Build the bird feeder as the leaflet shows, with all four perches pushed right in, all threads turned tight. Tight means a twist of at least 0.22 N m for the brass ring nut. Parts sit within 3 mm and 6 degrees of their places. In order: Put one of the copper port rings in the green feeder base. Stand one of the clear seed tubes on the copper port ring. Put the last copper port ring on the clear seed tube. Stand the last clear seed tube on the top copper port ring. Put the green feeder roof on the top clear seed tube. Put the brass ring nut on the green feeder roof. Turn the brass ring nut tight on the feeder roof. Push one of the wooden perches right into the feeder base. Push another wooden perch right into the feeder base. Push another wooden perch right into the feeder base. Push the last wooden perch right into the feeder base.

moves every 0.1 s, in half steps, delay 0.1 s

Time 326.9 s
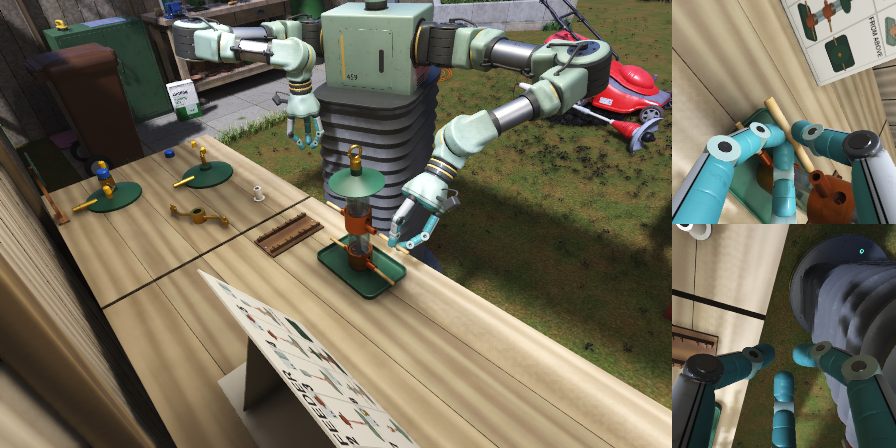C538 R470629510500600500588500548018t500483647i515509647m486508646e403558526 L522635403445571456448429452004t500515646i507497646m494496645e617570452

L488496518
L490496514
L490498514
hold
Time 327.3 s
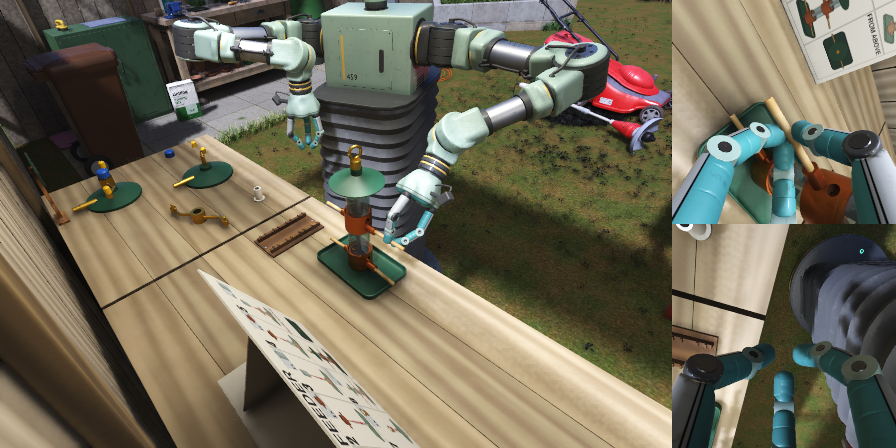C538 R470629510500600500588500548018t500483647i515509647m486508646e403558526 L520635406446570454450429451004t500515646i507497646m494496645e616571452

Li496506496m506508494
L498496504
hold
hold
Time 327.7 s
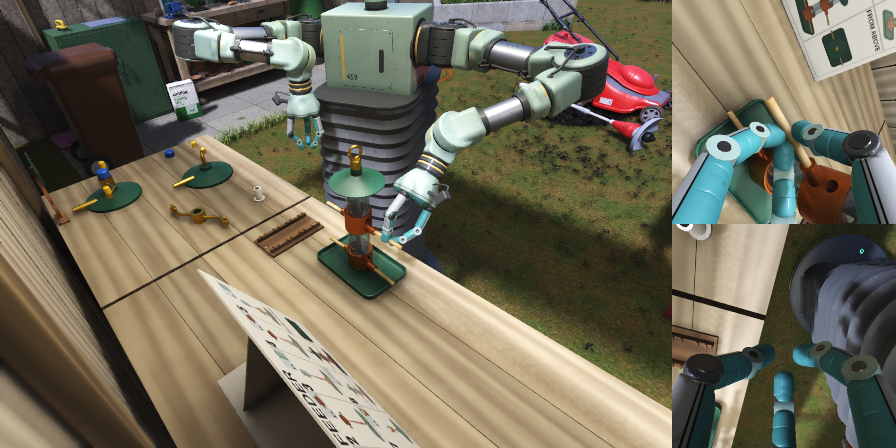C538 R470629510500600500588500548018t500483647i515509647m486508646e403558526 L519635407446570454450429451004t500516646i507497646m495497644e616571451

hold
L496496508
L490496512
L488498518
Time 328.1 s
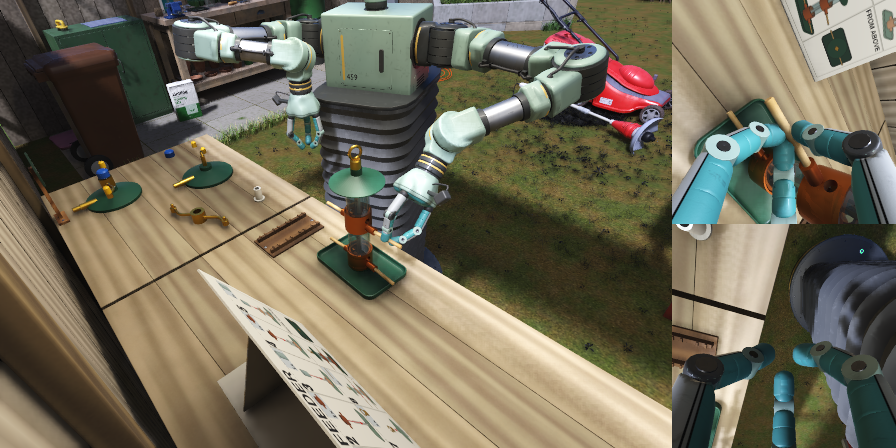C538 R470629510500600500588500548018t500483647i515509647m486508646e403558526 L519635407446570454450429451003t500516646i507497646m495497644e616571451

L486498518
Lt500490495i496505497m504508496
L494496508
hold
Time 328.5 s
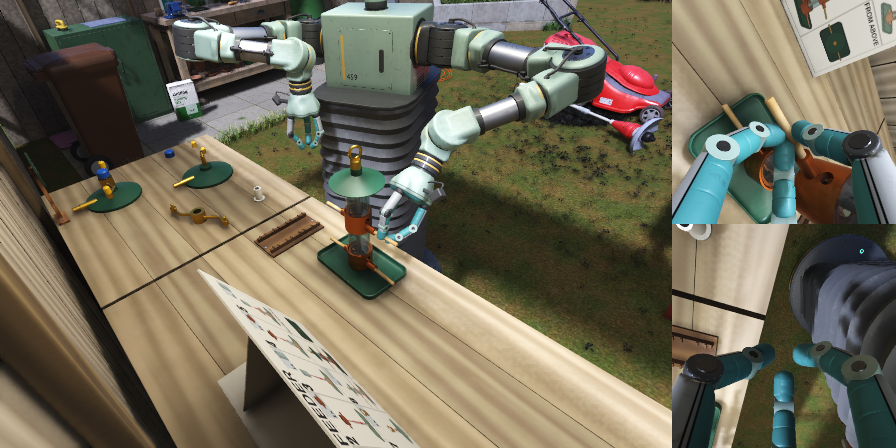C538 R470629510500600500588500548018t500483647i515509647m486508646e403558526 L517635409446570454450429451003t500516646i507497646m495497644e614572451

hold
hold
Lt500495498i498503499m502504498
Lt500500501i499500500m501500500
Lt500501500i501499500m499499500
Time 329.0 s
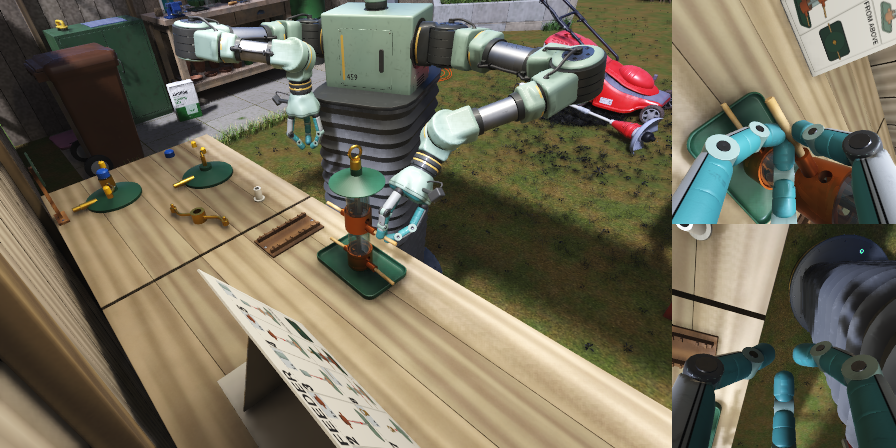C538 R470629510500600500588500548018t500483647i515509647m486508646e403558526 L517635409446570454450429451004t500516647i507497646m495497644e614572451

Lt500502499i502499499m497499500
Lt500503499i503499499m497499500
hold
Lt500501500
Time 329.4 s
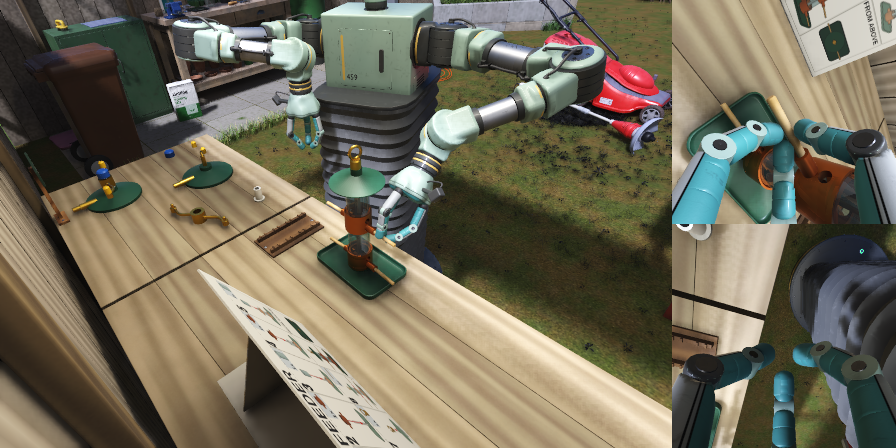C538 R470629510500600500588500548018t500483647i515509647m486508646e403558526 L517635409446570454450429451009t500519646i509496646m493495644e614572451

Lt500497500
L504492504
L514482506
L526476502i504497500m497498500
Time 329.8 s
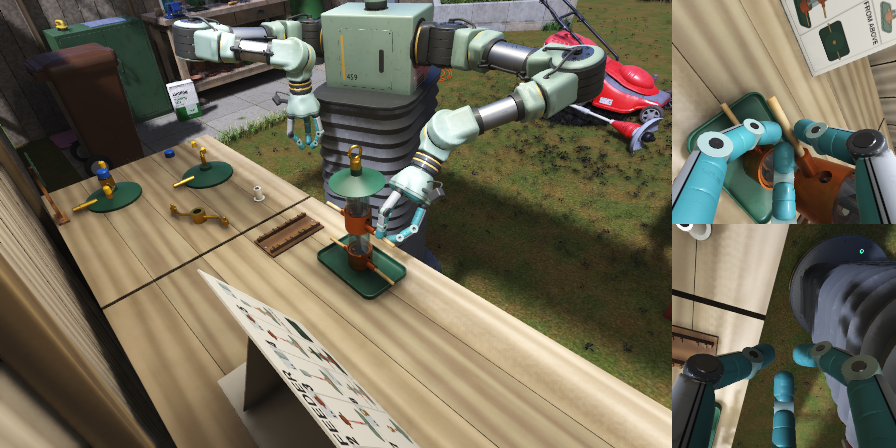C538 R470629510500600500588500548018t500483647i515509647m486508646e403558526 L517634409446570454450429451010t500518646i511495646m491495644e614572451

L534478492m495498501
L536488480i503497501m495497502e524486514
L536498468
L534506464m498499501
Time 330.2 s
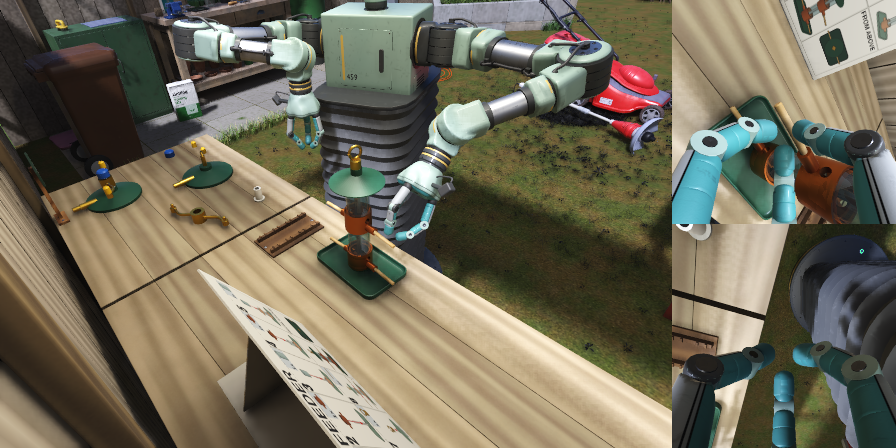C538 R471629510500600500588500548018t500483647i515509647m486508646e403558526 L522632408446570454450429451015t500517646i514492646m488493645e619570453

L530516464
L520524472
L506532484
L494530496
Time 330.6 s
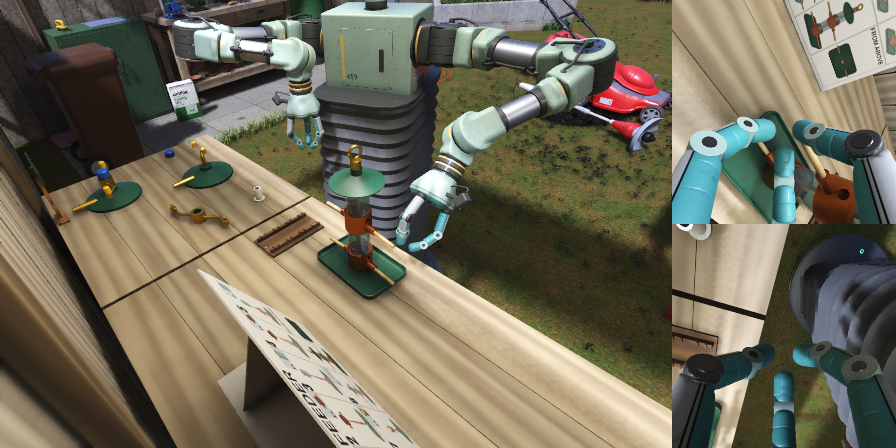C538 R470629510500600500588500548018t500483647i515509647m486508646e403558526 L527634402446571454449429451017t500517647i515492647m486492646e621570455

L488516506
L486502512
L488492514
L488492514
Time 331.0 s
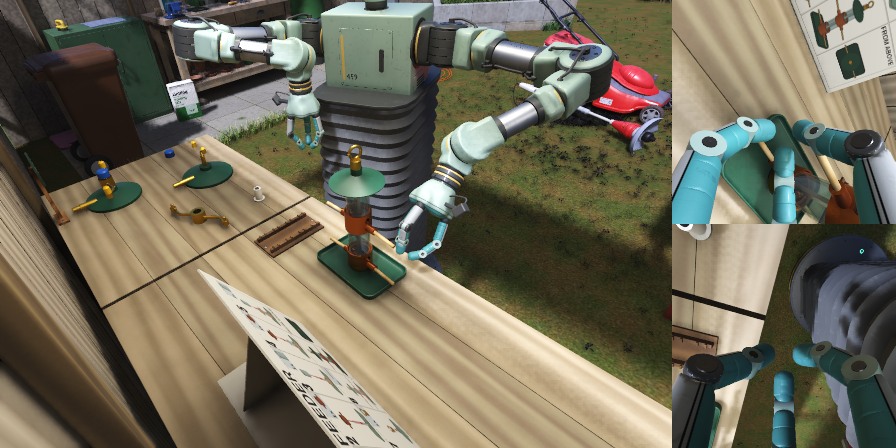C538 R470629510500600500588500548018t500483647i515509647m486508646e403558526 L526638401446571454450429451017t500517647i515492647m486492646e619572454

L490492510
L492494506
hold
Lt500501500
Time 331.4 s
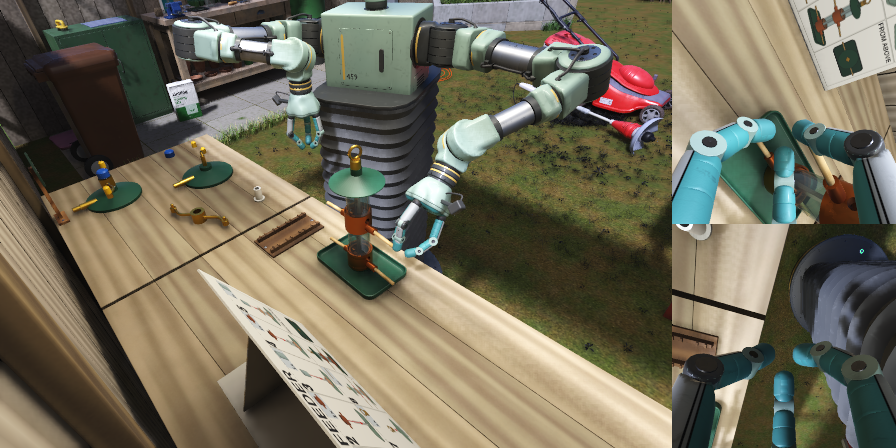C538 R471629510500600500588500548018t500483647i515509647m486508646e403558526 L524637403446571454450429450017t500517646i515492647m486492646e619572453

hold
hold
L522480498
L546464492500500498500t500506501i504498500m495497501
